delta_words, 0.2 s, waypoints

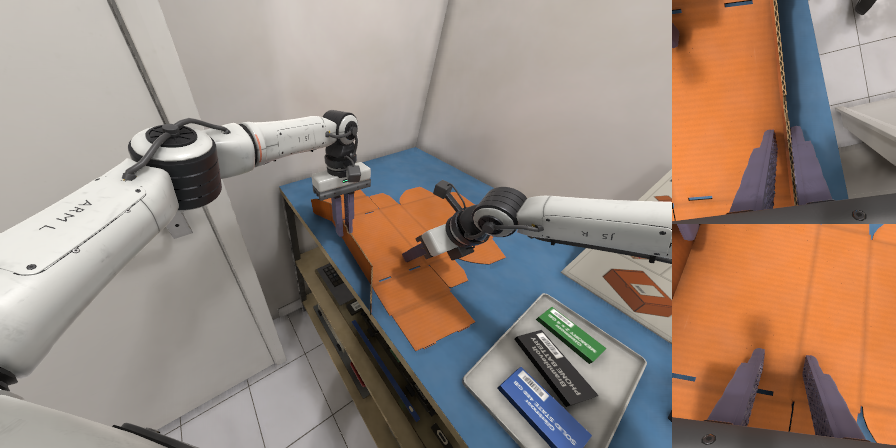R 202 464 410, -20 87 45, 90 -1 43, 43. L 21 439 472, 6 99 -9, -91 2 -42, 16. Base. Camera 1333, 0 67 75, 100 0 0

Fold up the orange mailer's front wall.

R left 5 down 10 near 4 tipnear 1 open 17 L left 1 down 1 away 1 tipaway 0 close 16 B500500500
